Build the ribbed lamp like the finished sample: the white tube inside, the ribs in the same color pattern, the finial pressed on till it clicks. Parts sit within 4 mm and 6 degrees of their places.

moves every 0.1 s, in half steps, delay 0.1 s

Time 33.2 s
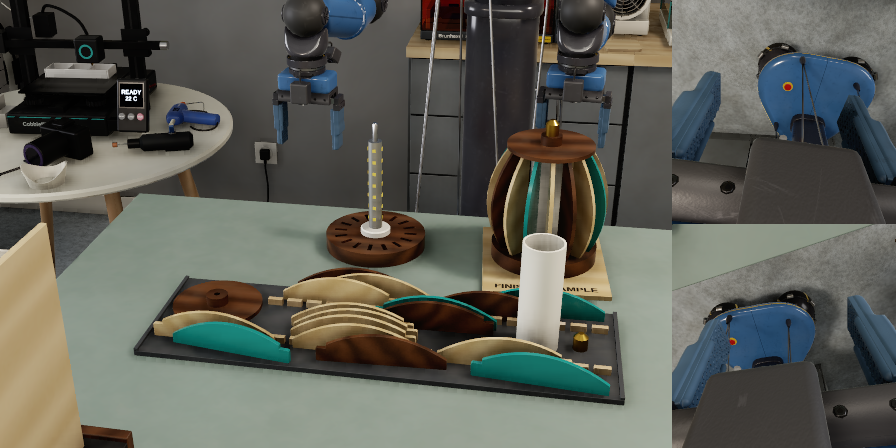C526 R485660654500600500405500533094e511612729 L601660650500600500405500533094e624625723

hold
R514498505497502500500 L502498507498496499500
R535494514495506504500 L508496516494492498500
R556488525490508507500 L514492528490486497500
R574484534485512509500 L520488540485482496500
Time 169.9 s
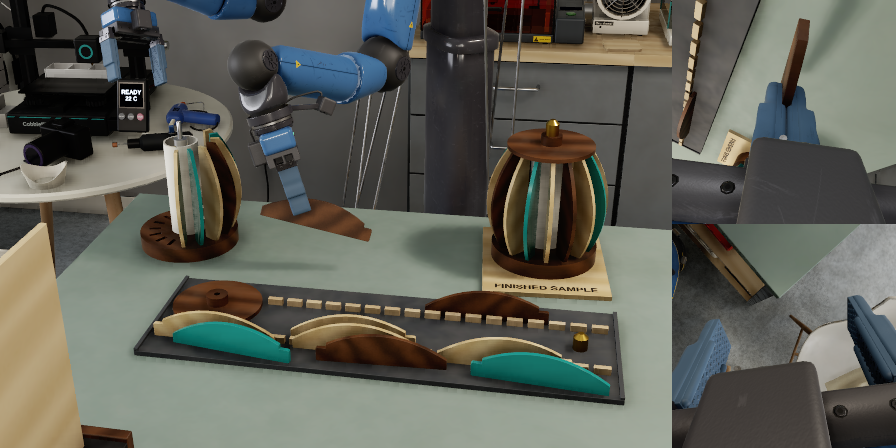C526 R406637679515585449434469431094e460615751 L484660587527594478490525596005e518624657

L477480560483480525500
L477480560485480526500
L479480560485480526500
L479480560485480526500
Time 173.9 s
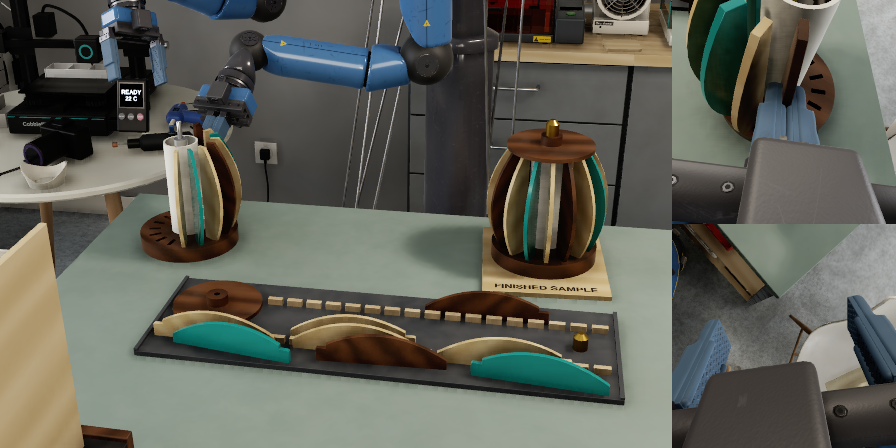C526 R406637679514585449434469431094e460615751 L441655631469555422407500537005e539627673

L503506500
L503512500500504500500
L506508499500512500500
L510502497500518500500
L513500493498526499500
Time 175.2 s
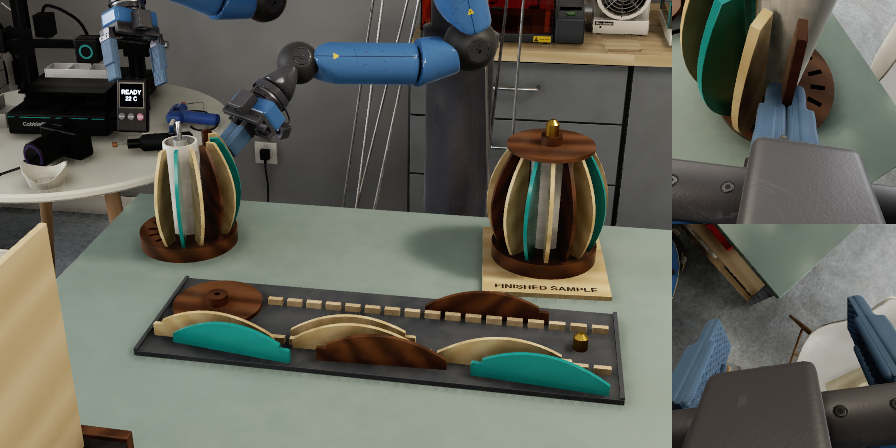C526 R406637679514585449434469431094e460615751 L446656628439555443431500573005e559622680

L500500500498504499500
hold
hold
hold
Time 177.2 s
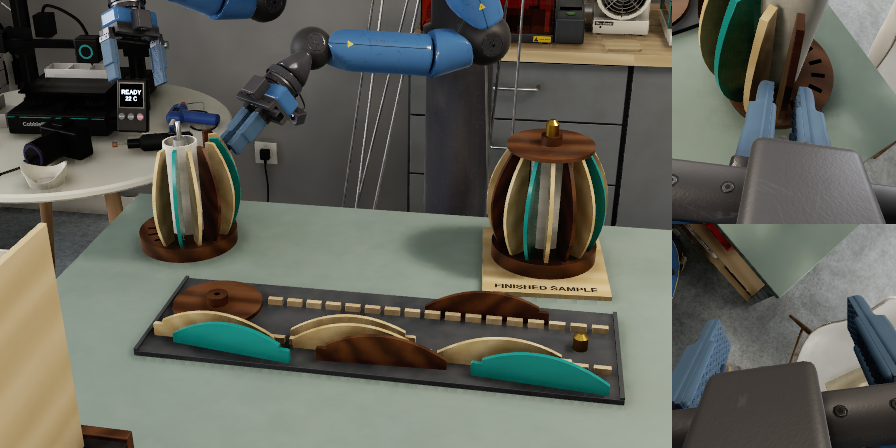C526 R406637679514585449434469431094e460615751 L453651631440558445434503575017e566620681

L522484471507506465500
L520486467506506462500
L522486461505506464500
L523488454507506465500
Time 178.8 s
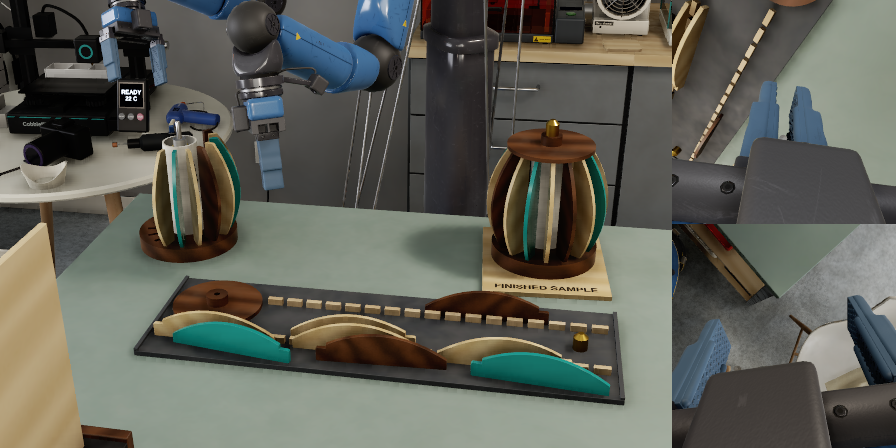C526 R406637679514585449434469431094e460615751 L475646573512596474485528595013e513620647

L541488408512516471500
L541482413513516470500
L541476418513516470500
L541472423515516471500
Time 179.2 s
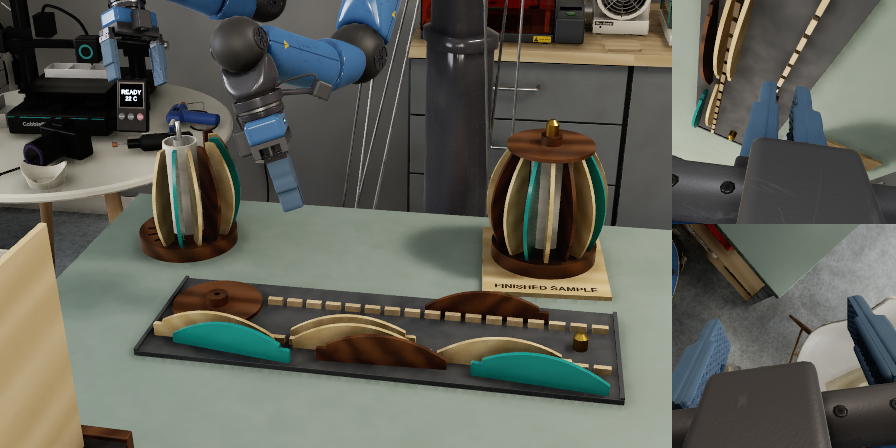C526 R406637679514585449434469431094e460615751 L484644552531593482503518598013e506610629

L539470429514516473500
L536470437514514475500
L529476452510512480500
L521482466505508486500
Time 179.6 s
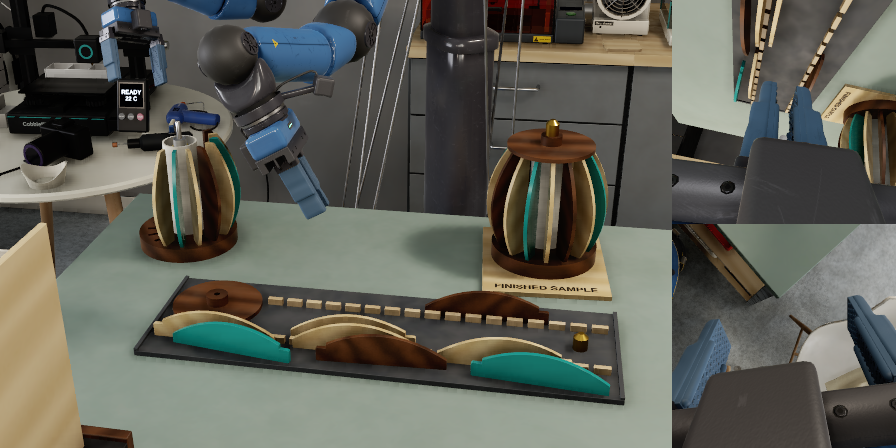C526 R406637679514585449434469431094e460615751 L493638536548587488516504599013e501597614

L512488481503504492500
hold
hold
hold
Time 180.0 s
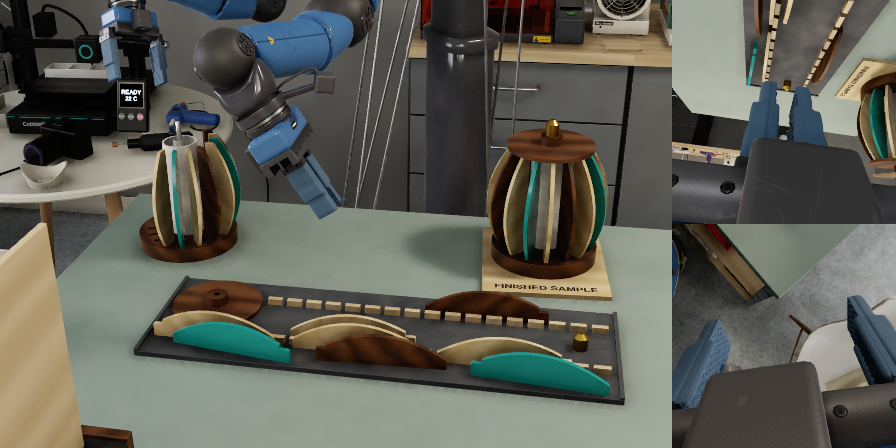C526 R406637679514585449434469431094e460615751 L496635531553584489520500598013e500591609

hold
R501500498 L503500500 B499500499
R501500496 L506500499 B499501498
R500498493500498500500 L510500500500498500500 B498501496
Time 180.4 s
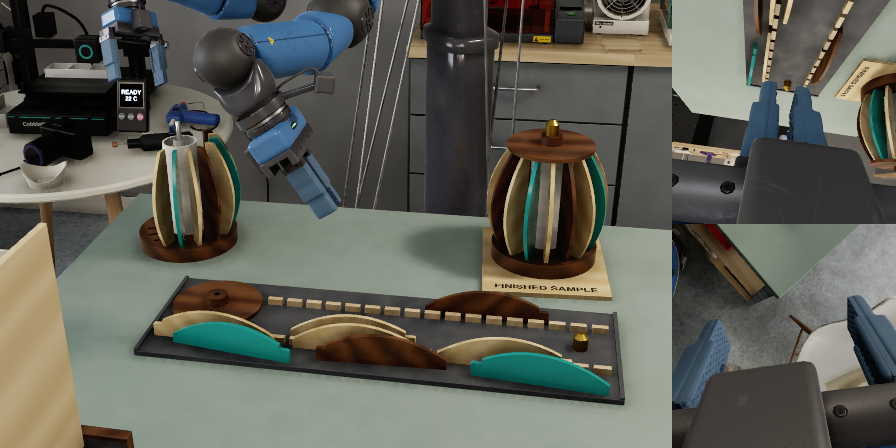C526 R406637679514585449434470431094e460615751 L496635531553584489521500598013e500591609

R499498489500496500500 L514500498 B497502493
R498500486500496500500 L518500496500496500500 B496502491
R498498483499496502500 L521498496500496500500 B496503489
R499498479499496502500 L524498495500494500500 B495503488
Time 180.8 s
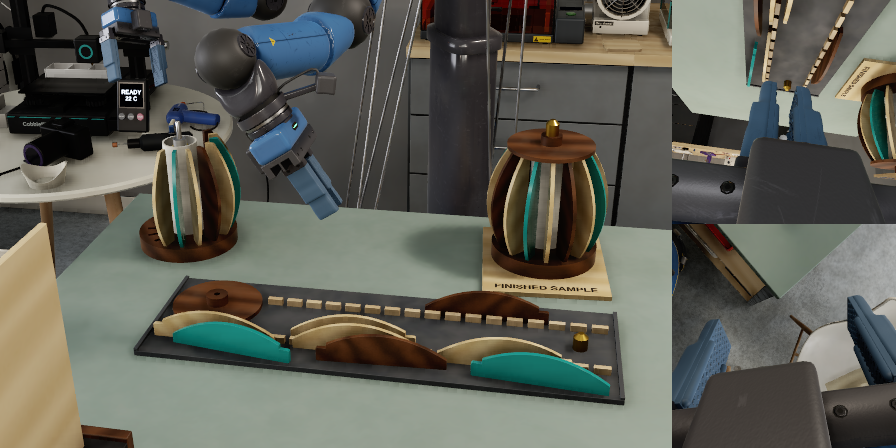C526 R406637679515585449434469431094e461614751 L497635531553584489520500598013e501592609

R498500476500494500500 L528498496500494500500 B494503486
R497500475500492500500 L531498496500494500500 B493503484
R498498473500492500500 L534500496500494500500 B493504482
R499498472500494500500 L536500495500492500500 B492505481
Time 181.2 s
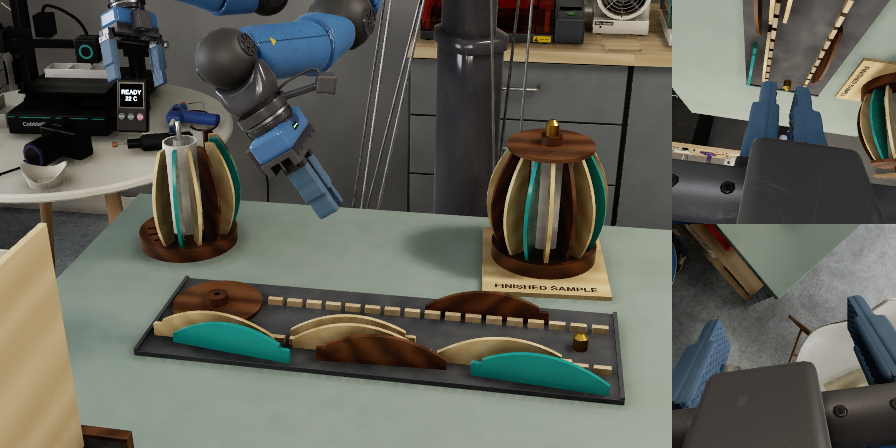C526 R406637679515584449435469431094e462612750 L497635531553584489521500598013e501592609

R497498468500492500500 L538500494500492500500 B492505480
R497500465500492500500 L540500493500492500500 B491505479
R495498464500492500500 L543500493500490500500 B491505478
R497498465500490500500 L543500493500490500500 B490506477
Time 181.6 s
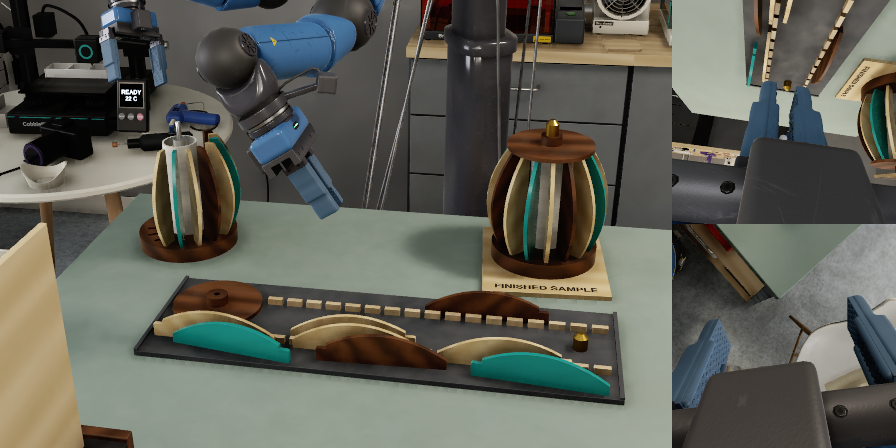C526 R406637679515584449434469431094e464608749 L497635531553584489520500598013e502593609

R497500465500490500500 L543498493500490500500 B491506477
R496500462499492502500 L543498493500490500500 B491506477
R496498462499492502500 L543500493498492499500 B490505477
R497500465500490500500 L543500493498492499500 B490505476
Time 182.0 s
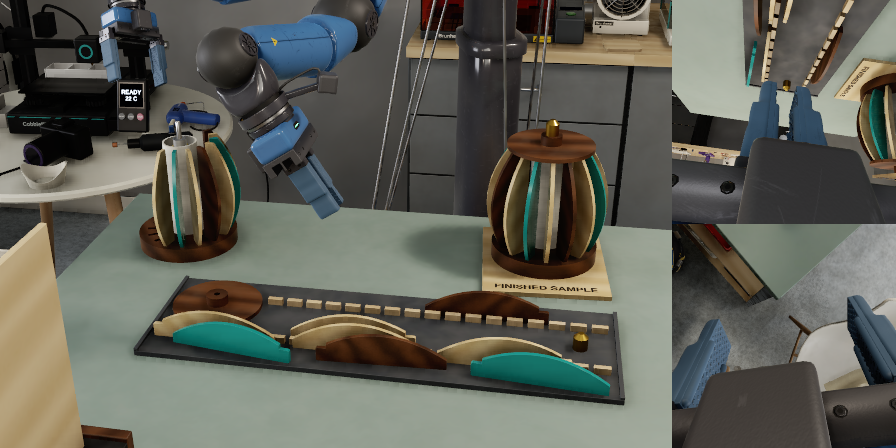C526 R407637678515584448434469431094e466603748 L497635531553584489520500598013e502593608

R497498465500492500500 L545498494500490500500 B491506477
R497498465500492500500 L542498494500490500500 B491506478
R497500465502492501500 L540500493500492500500 B491505478
R496500466502492501500 L539500492500492500500 B491505479
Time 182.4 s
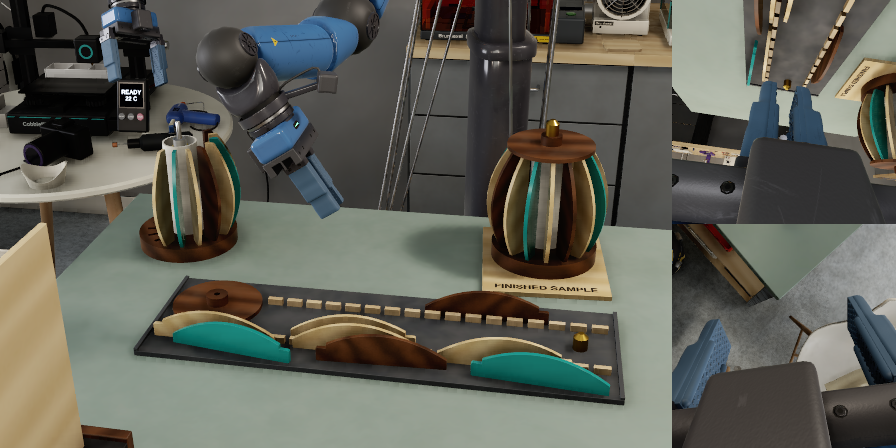C526 R407637679515584449434469431094e468597746 L497635531553584489520500598013e502594608

R496498469500492500500 L536498495500492500500 B492505480
R498498470499492502500 L534498496500492500500 B492504482
R497498475499494502500 L532500494500494500500 B493504483
R497498478500494500500 L528500496500494500500 B494504485
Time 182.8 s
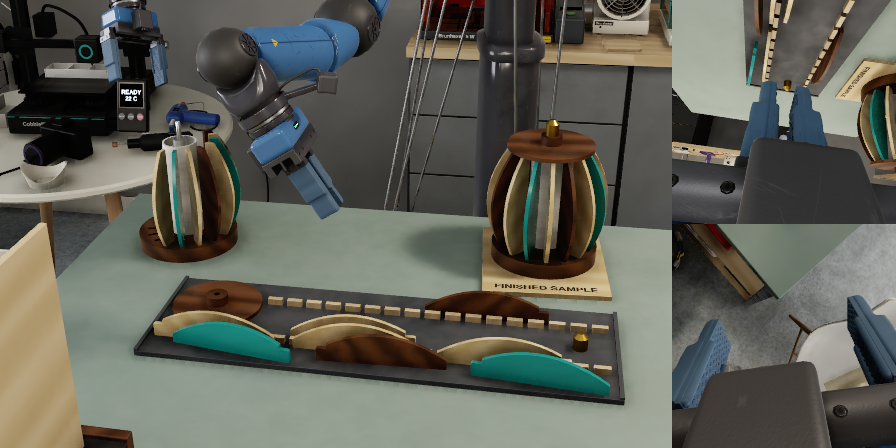C526 R407637679514585449435469431094e470590745 L497635531553584489520500598013e503594608

R499498479500494500500 L525500497500494500500 B495503486
R497500480500496500500 L521500496500496500500 B495503488
R497500485500496500500 L518500496500496500500 B496503490
R499498489 L517498498 B496502492
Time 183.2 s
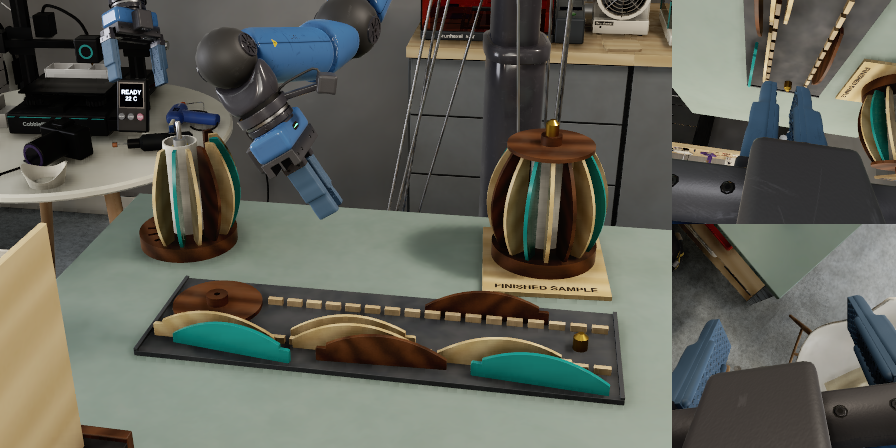C526 R407637679514585449434469431094e470585744 L497635531553584489521500598013e503595608

R500500490500498500500 L511498499500498500500 B497501494
L507498500 B498501496
hold
hold
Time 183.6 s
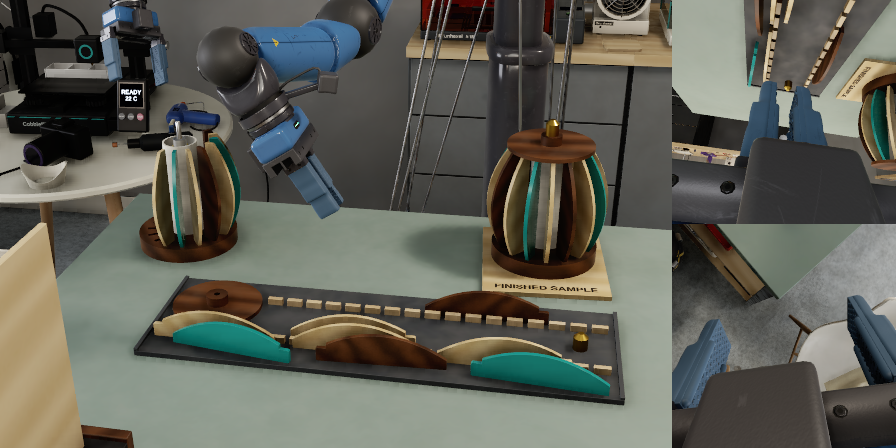C526 R407637679514585449434469431094e471581743 L497635531553584488521500598013e503595608

hold
L500500500
R500498500 L500504500
Re500512500 L502510501e500510500
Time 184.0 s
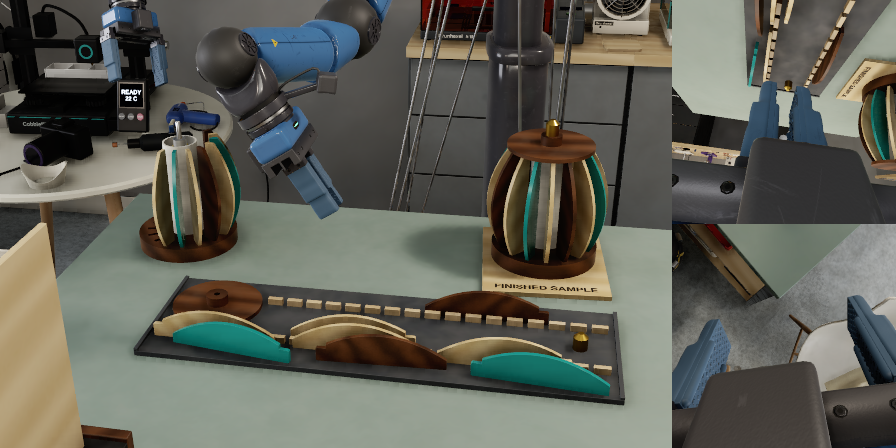C526 R407637679514585449434469431094e471582743 L497635531553584488521500598013e503595608

Re502522501 L502514501e500520500
R502498501e502526501 L500520500e500524500
Re500526500 L500524500e500524500
Re500530500 L500530500e500530500
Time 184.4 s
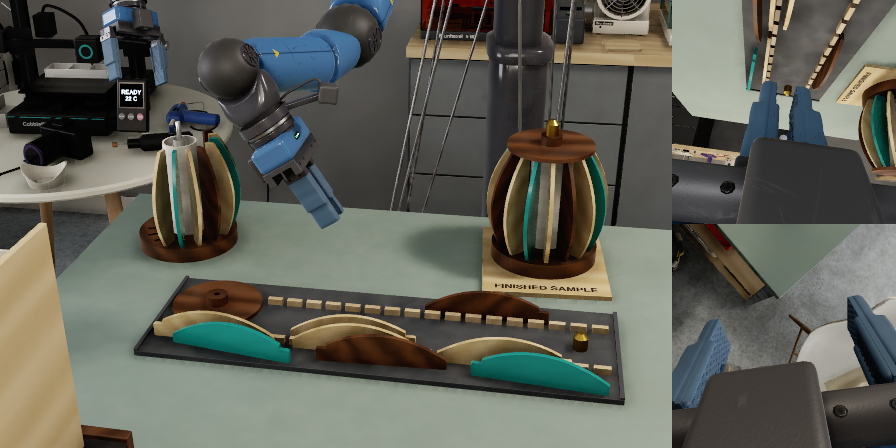C526 R407637679514585449434469431094e471585743 L497639531553584488521500598013e503599608

Re498534499 L500534500e500536500
Re498534499 L500536500e500538500
Re497534498 L500536500e500538500
Re497532498 L500540500e500540500
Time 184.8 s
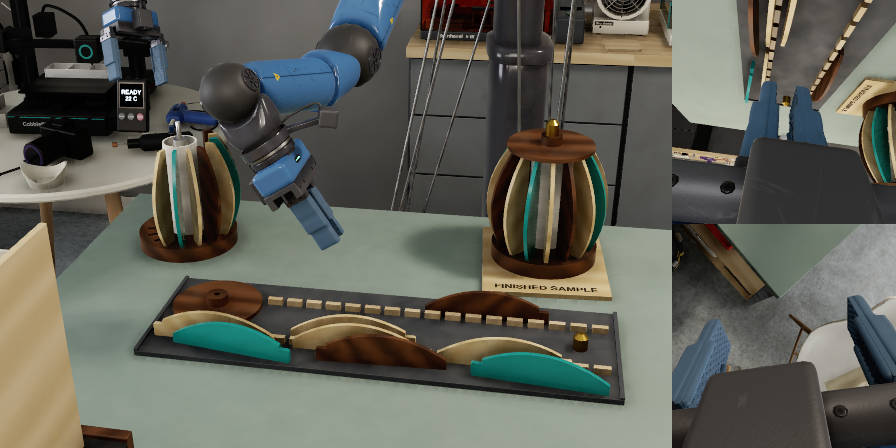C526 R407637679514585449434469431094e471593743 L497647531553584488521500598013e503606608

Re497532498 L502542501e500540500
Re494530498 L502540501e500540500
Re494530498 L500538500e500540500
Re494530498 L500538500e500540500
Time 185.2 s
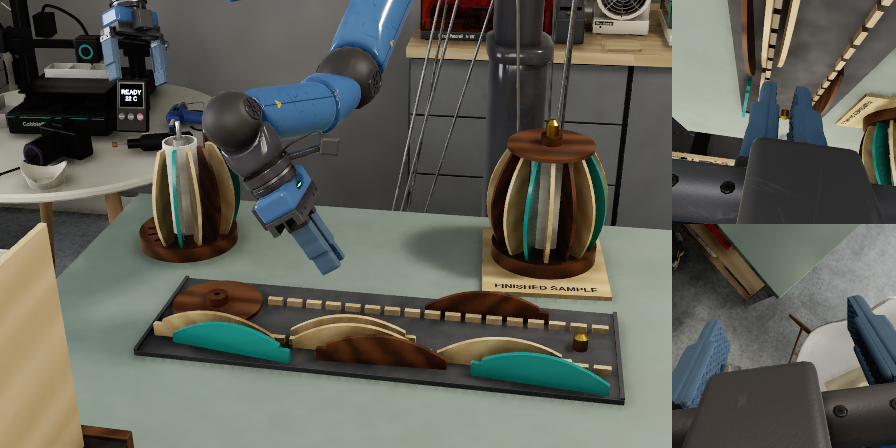C526 R407637679514585449434469431094e470600743 L497657531553584489521500598013e503615608

Re494528498 L500536500e500540500
Re494524498 L500532500e500536500
R500500500e495520496 L500526500e500530500
R500500500e497516498 L502522501e500524500
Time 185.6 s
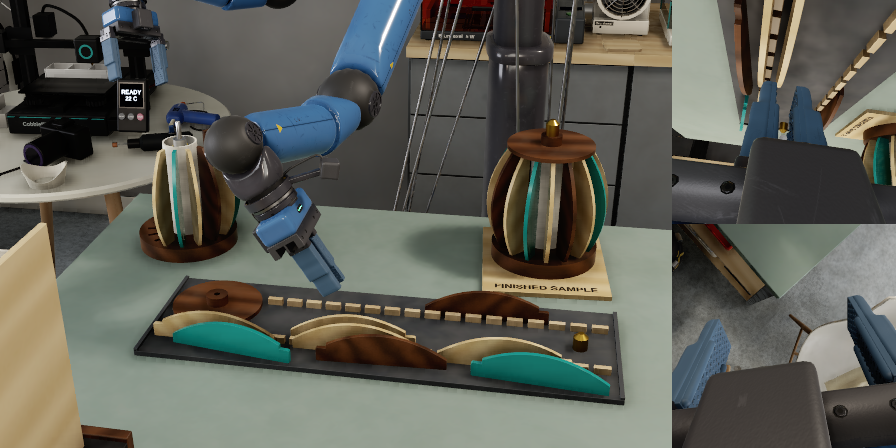C526 R407637679514585449434469431094e469606742 L497665531553584488521500598013e503624608

Re498512499 L502518501e500518500
L502514501e500512500
L500508500e500508500
hold
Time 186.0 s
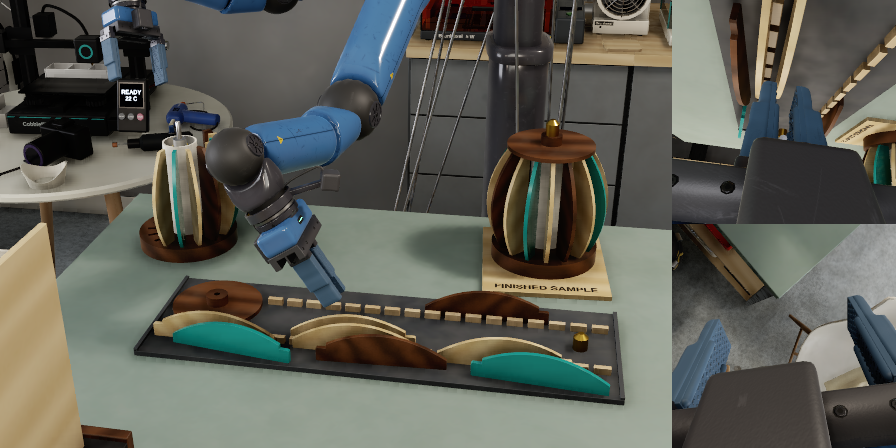C526 R407637679514585449434469431094e468609742 L497668531553584489521500598013e503628608

hold
hold
hold
L499516502
L496532502
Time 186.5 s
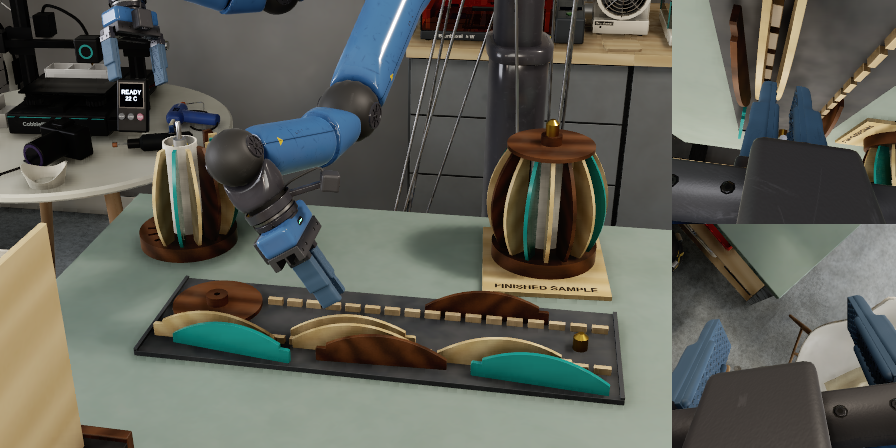C526 R407637679514585449434469431094e468609742 L497668531553584488521500598013e503628608

L496540502
L499542502
L500536500
L500526500
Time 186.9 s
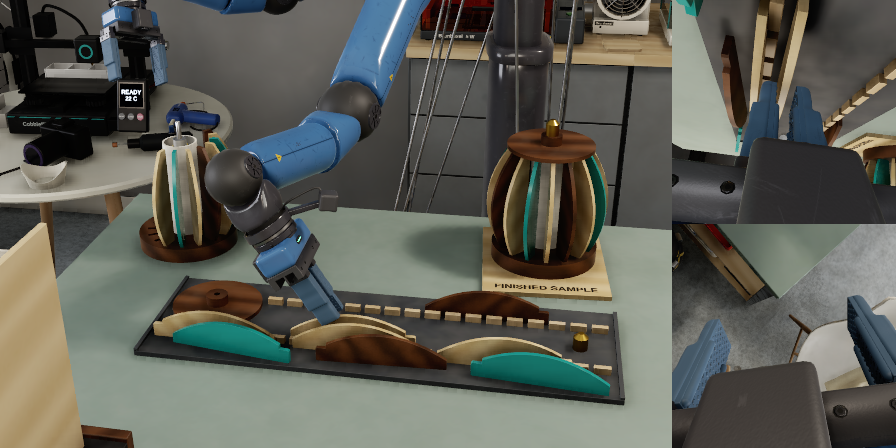C526 R407637679514585449434469431094e468609742 L496676531553584489521500598013e503629608

L500514500
hold
hold
L502498501500500500487
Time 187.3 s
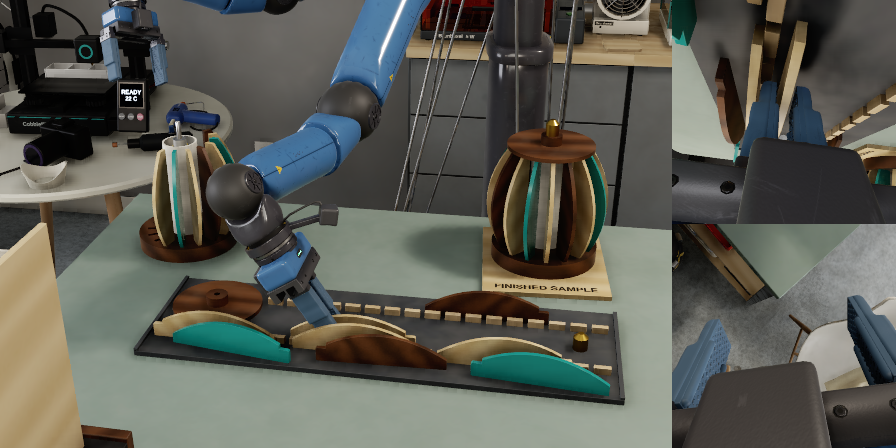C526 R407637679514585449434469431094e468609742 L496680531553584488521500598013e503629608

hold
L500500500
hold
hold
hold
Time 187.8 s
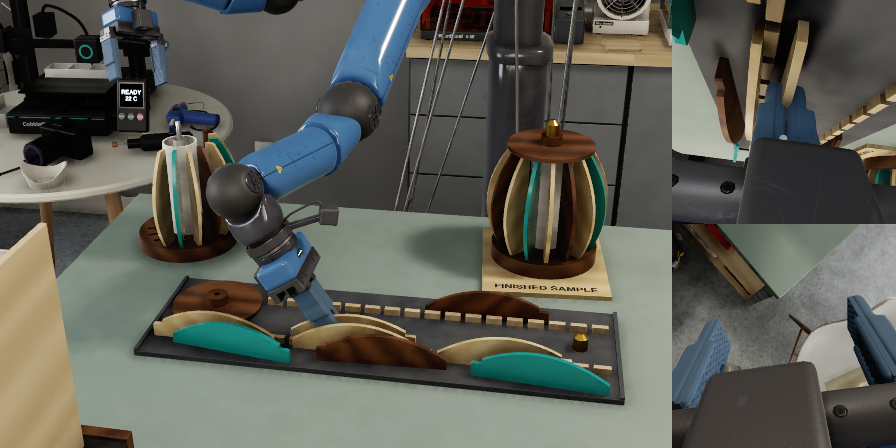C526 R407637679514585449434469431094e468609742 L496680531553584489521500598005e503629608

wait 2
L500474500
L500450500
L496438502495498504500
R502500501 L491438505487496507500
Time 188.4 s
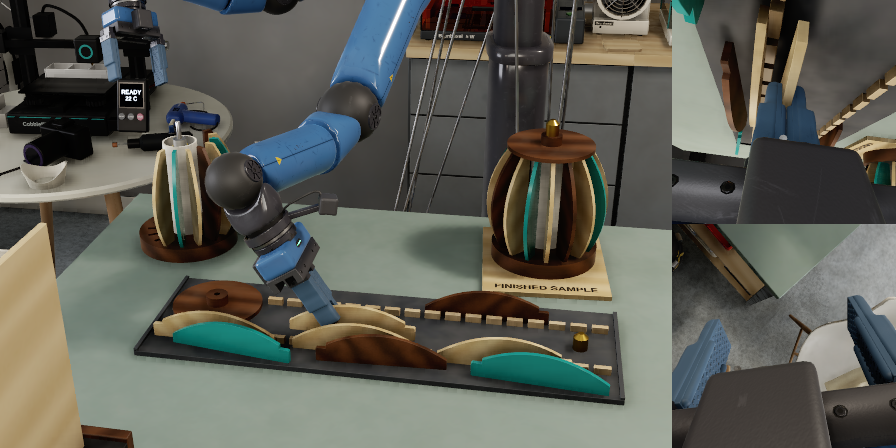C526 R407637679514585449434469431094e468609742 L496675531553584488521500598005e503629609

L481450511479492514500
L475466516473490519500
L473474522470490522500
L472476529472490524500
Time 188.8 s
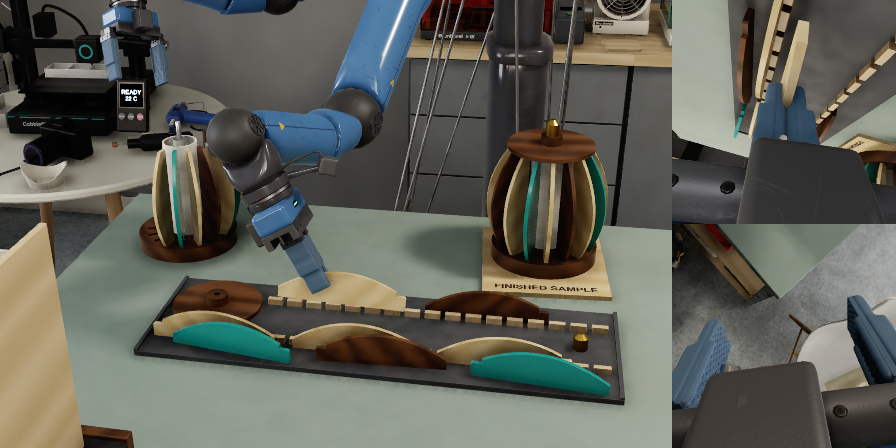C526 R407637679514585449434469431094e468609742 L492664533545587478515517597005e504634614

L474476538473488522500
L474476543473488522500
L473476552475488523500
L472478559476486527500
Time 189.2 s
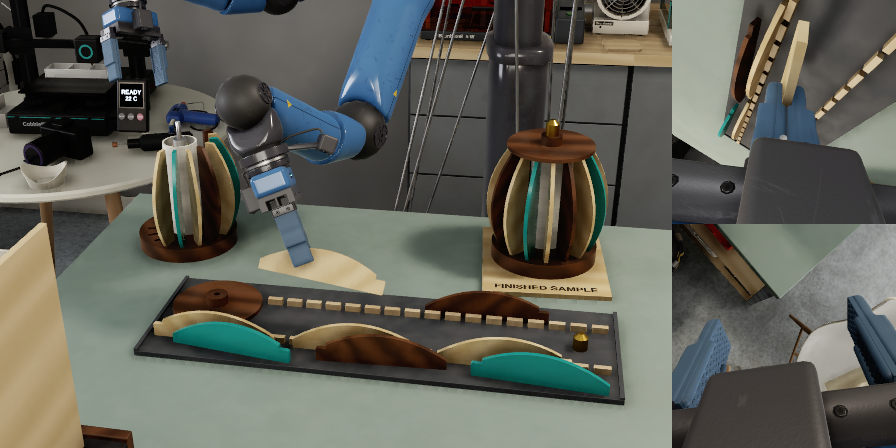C526 R407637679514585449434469431094e468609742 L486659541532587462502540592005e507643624

L474482566478486529500
L477482573479486527500
L476484580481484528500
L474486586482484529500
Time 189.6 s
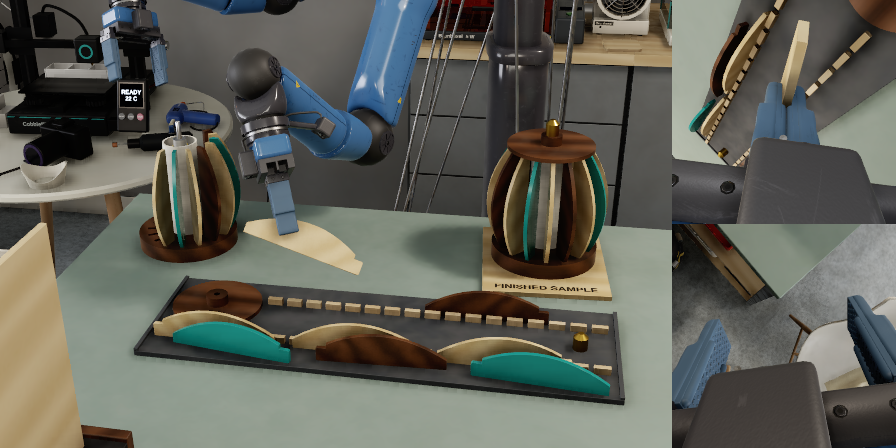C526 R407637679514585449434469431094e468609742 L480654556518584449483554583005e510650637

L476488590484484528500
L477488596485484529500
L479488600487484530500
L480488601487484530500
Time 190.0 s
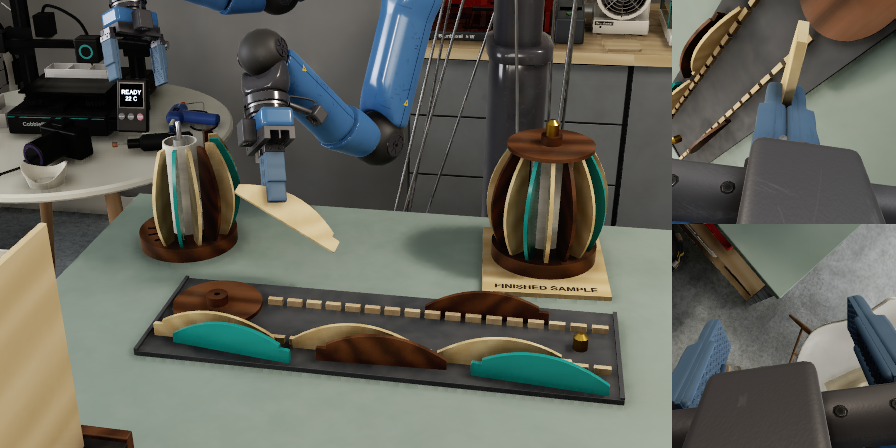C526 R407637679514585449434469431094e468609742 L474651576506579440460558572005e516656652

L480490601487484533500
L479490600487484533500
L479490600490484533500
L480490598490484533500
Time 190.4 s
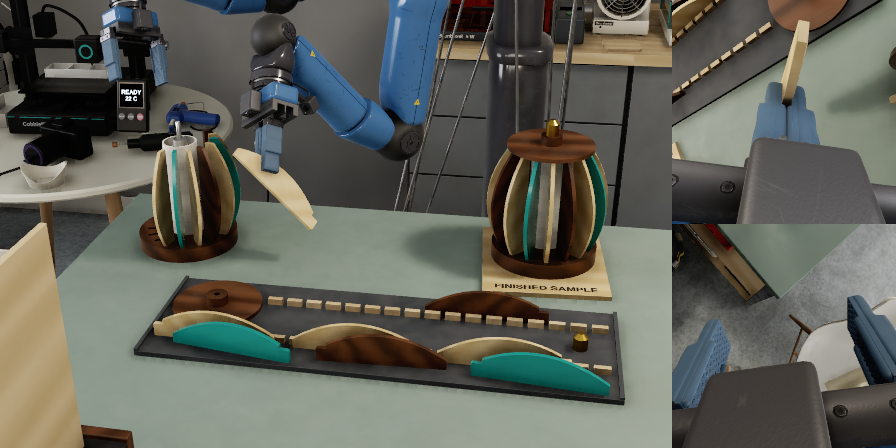C526 R407637679514585449434469431094e468609742 L470648599495573432438552559005e526659664

L480490595492486534500
L477492593493488535500
L472494589494488534500
L464494586496490535500
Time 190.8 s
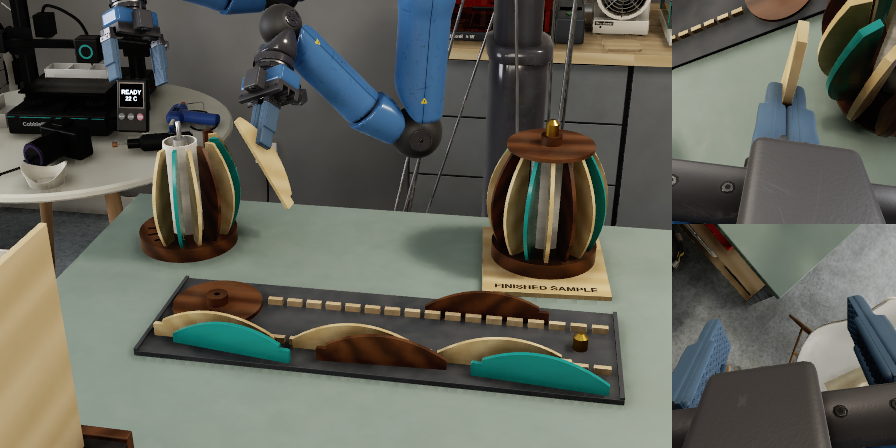C526 R407637679514585449434469431094e468609742 L466646620485565426421537549005e535660669

L451498581499492537500
L441502573500492536500
L431502558502492534500
L426504537501492531500
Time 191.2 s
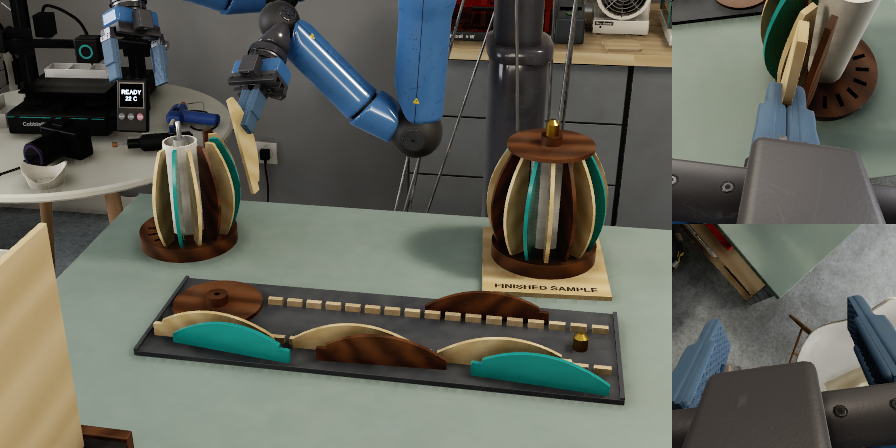C526 R407637679514585449434469431094e468609742 L456645638473558423410514542005e533660669

L442510496501496518500
L462514461
L479514451
L486512459500500500500
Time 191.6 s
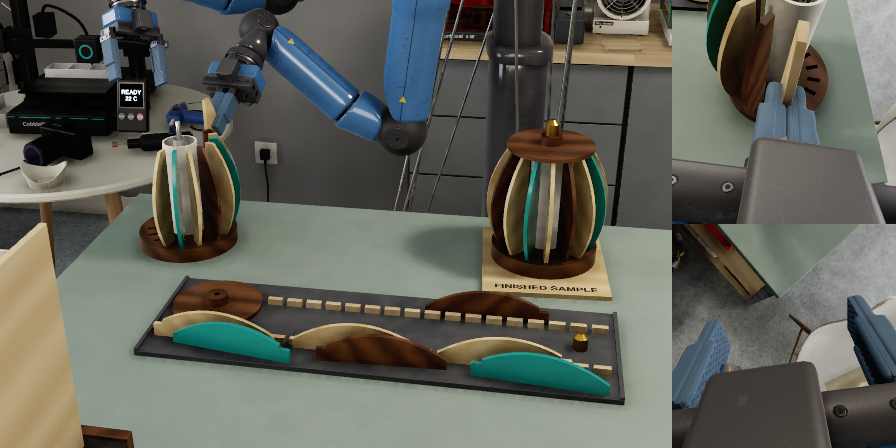C526 R407637679514585449434469431094e468609742 L443647638468555423408500538005e528660670

L491506478
L496500495
hold
hold
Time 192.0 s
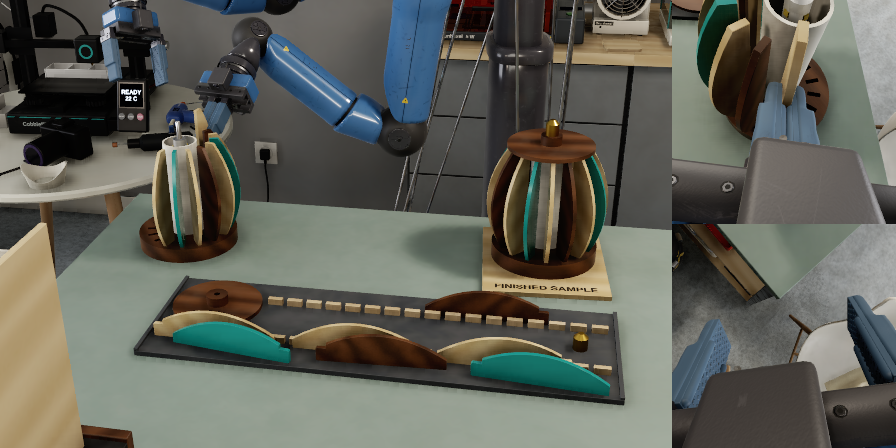C526 R407637679514585449434469431094e468609742 L441649633468555423408500538005e527660670

L500504493
L497510488
L497514490
L500514497
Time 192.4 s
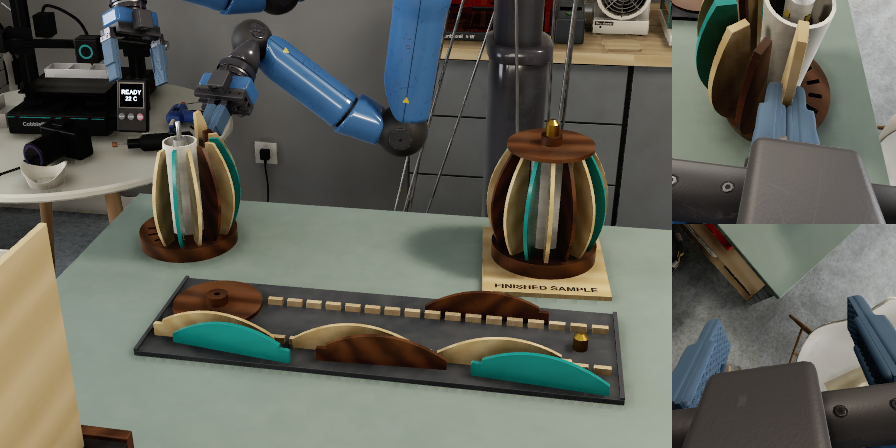C526 R407637679514585449434469431094e468609742 L441650632468555423408500538005e528660670

L502514501
L502512501
L500510500
L500510500
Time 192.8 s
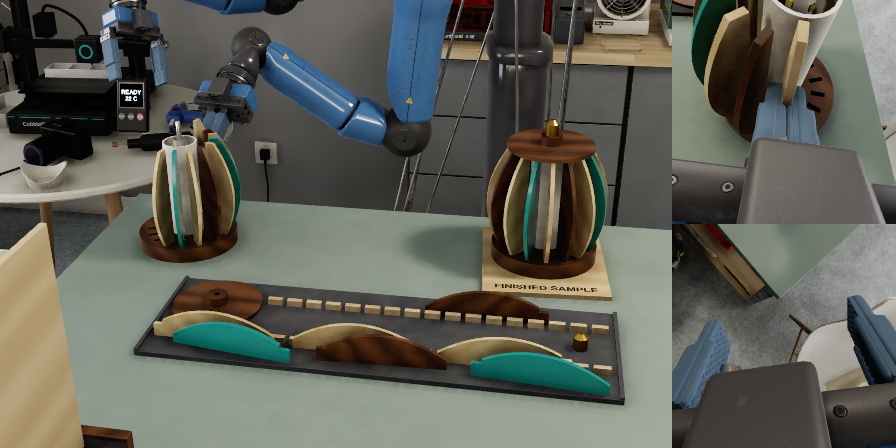C526 R407637679514585449434469431094e468609742 L441653631468554422408500538005e529660669

L500508500
hold
hold
hold
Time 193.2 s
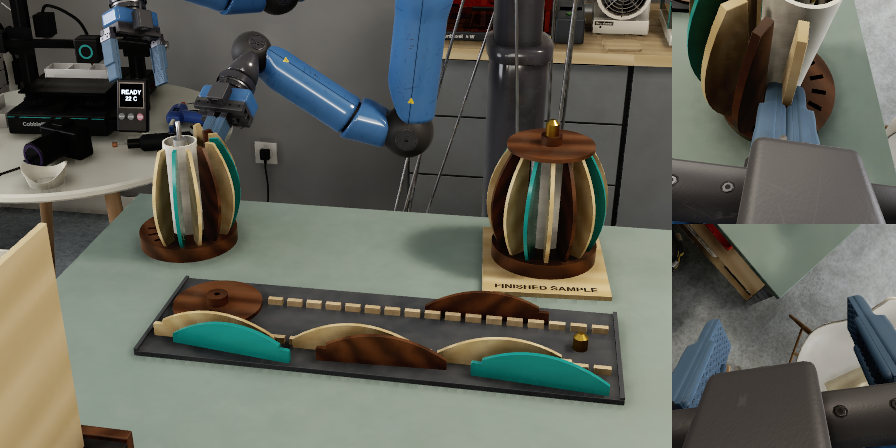C526 R407637679514585449434469431094e468609742 L441655631468555423408500538005e530660669

hold
hold
L502496501
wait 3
L502506501
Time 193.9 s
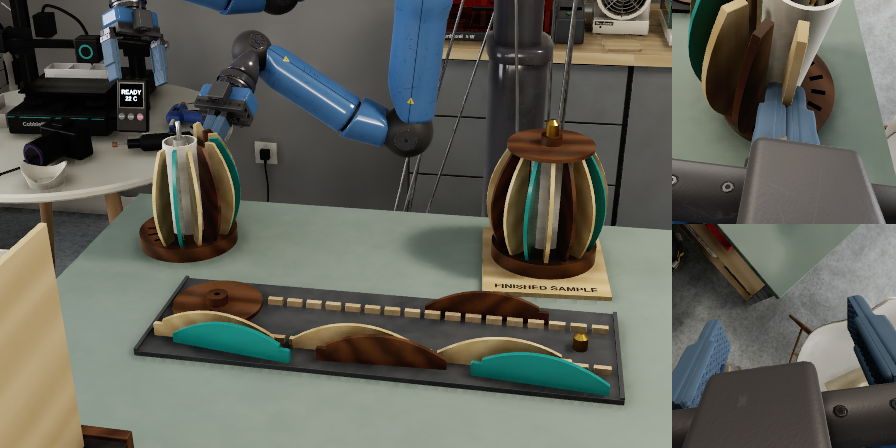C526 R407637679514585449434469431094e468609742 L441654631468554422408500538005e530660669

L503512500500504500500
L504508498500510500500
L508502496501514498500
L512500494500522497500
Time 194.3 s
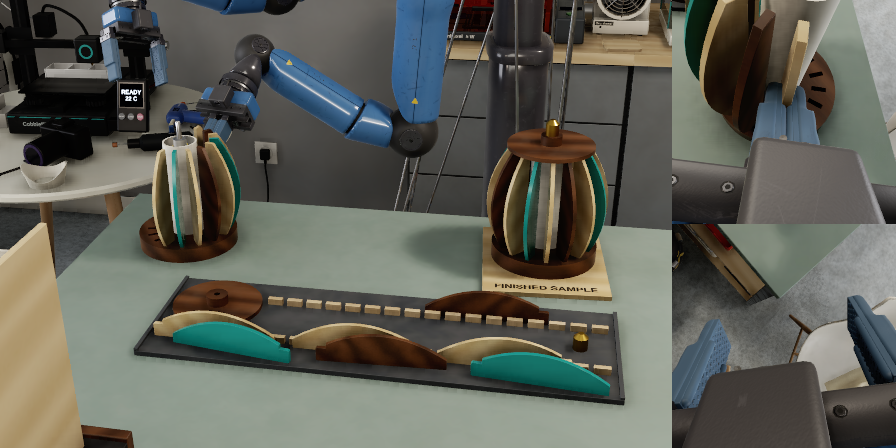C526 R407637679514585449434469431094e468609742 L441656631465554424409499541005e533660669

L512500494498528499500
L510500493499528502500
L509500495500524500500
L506500495498520499500
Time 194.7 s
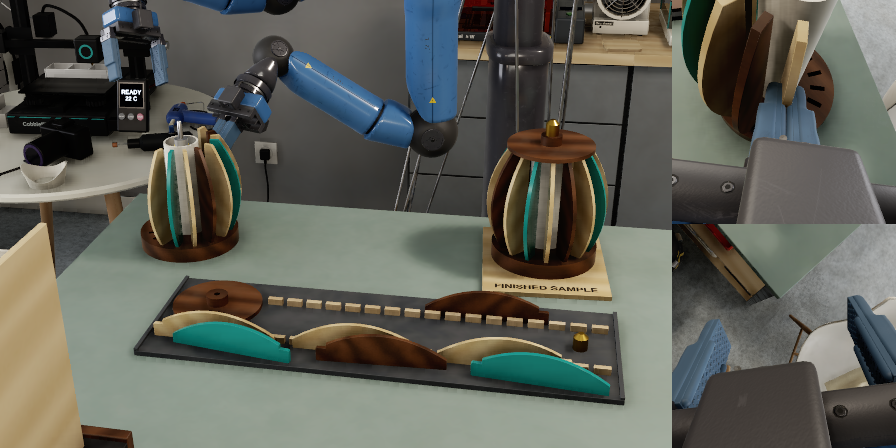C526 R407637679514585449434469431094e468609742 L444656630453555431417499556005e543660669

L502500497497516500500
hold
L500500500500504500500
hold
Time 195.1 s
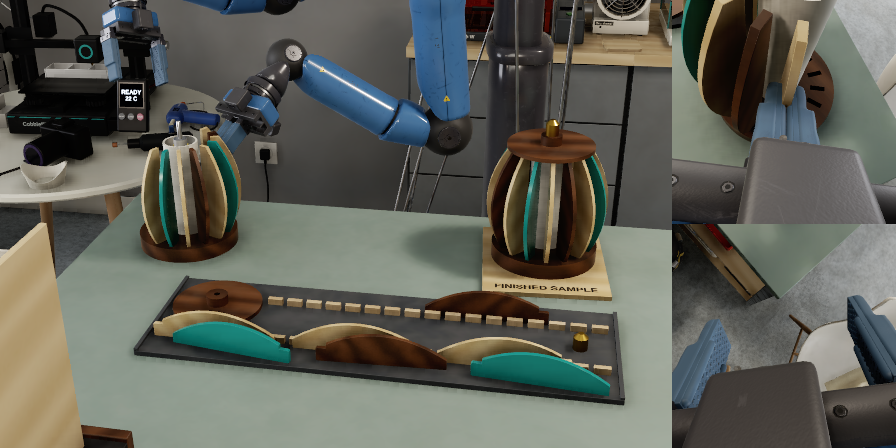C526 R407637679514585449434469431094e468609742 L445656629447554435423500564005e548659669

L499500502500504500500
hold
L500500500500506500500
hold
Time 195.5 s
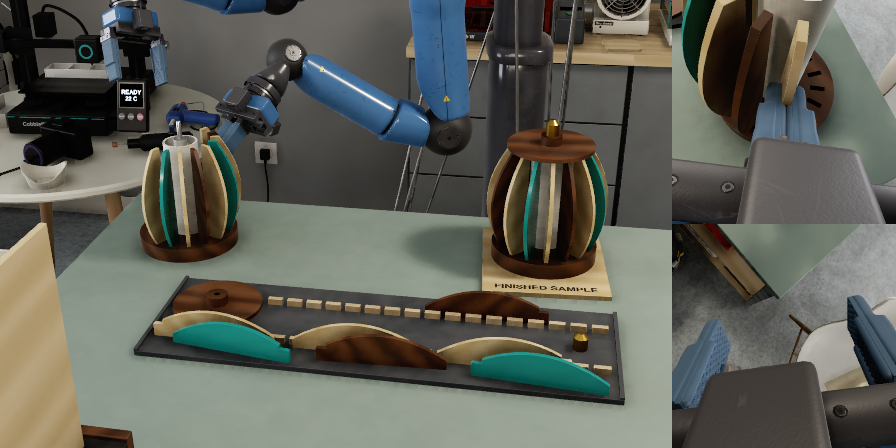C526 R407637679514585449434469431094e468609742 L445656629447554435423500564005e548659669

hold
hold
hold
hold
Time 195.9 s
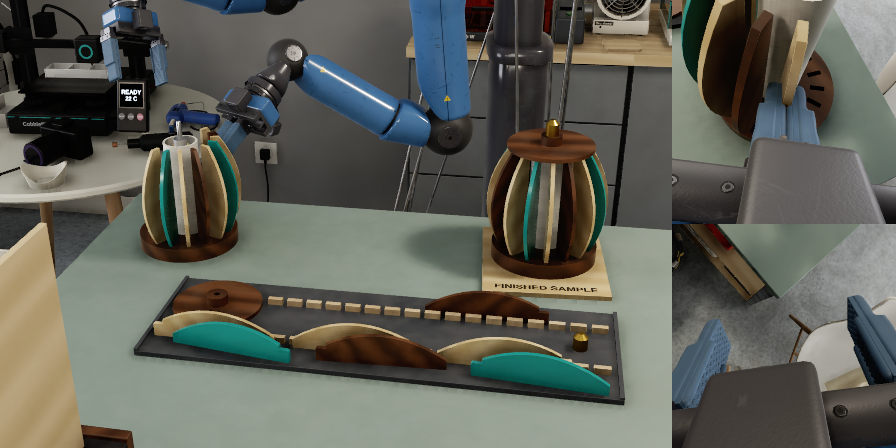C526 R407637679514585449434469431094e468609742 L445656629446554436423500564005e548659669

hold
hold
hold
hold
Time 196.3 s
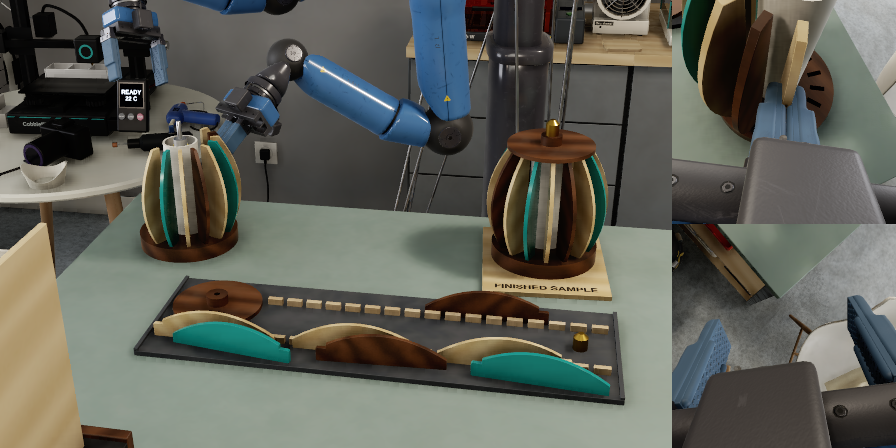C526 R407637679514585449434469431094e468609742 L445656629446554436423500564005e548659669

hold
L499500502500504500512
L499500502500502500500
hold
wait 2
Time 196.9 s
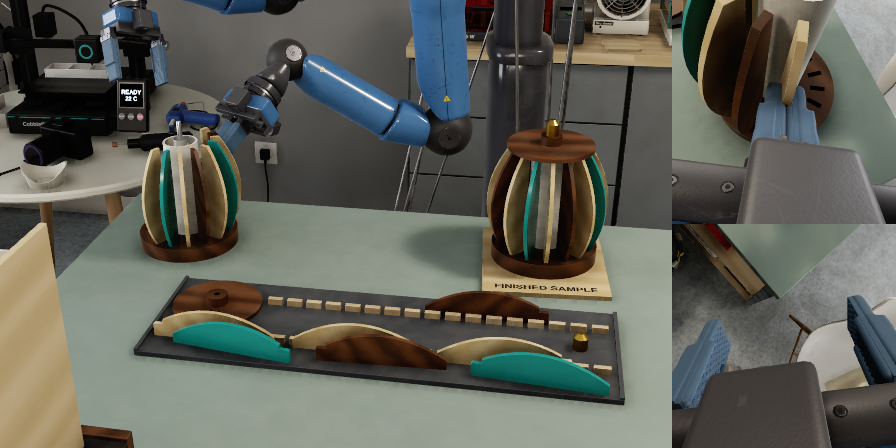C526 R407637679514585449434469431094e468609742 L445656629446554435423500564005e548659669

L500498500
hold
L507492508
L519480522500500500496
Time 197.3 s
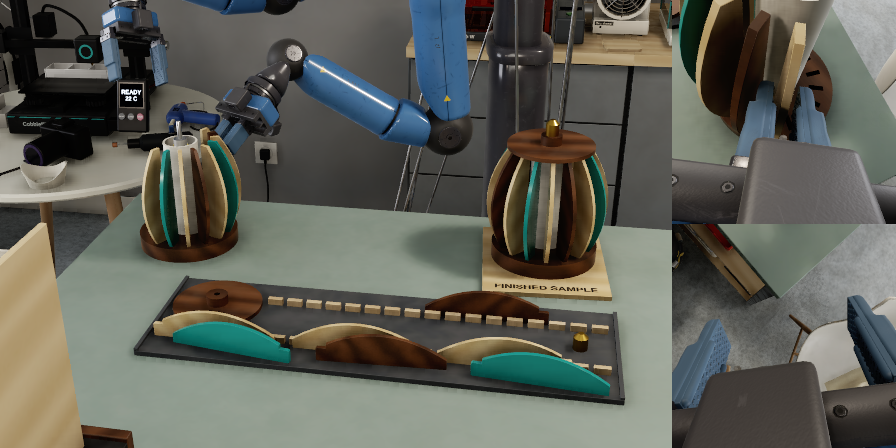C526 R407637679514585449434469431094e468609742 L444656629446554436424500565017e548659669

L518462536500500497500
L507444546498500493500
L484428538495504486500
L457418513496508482500
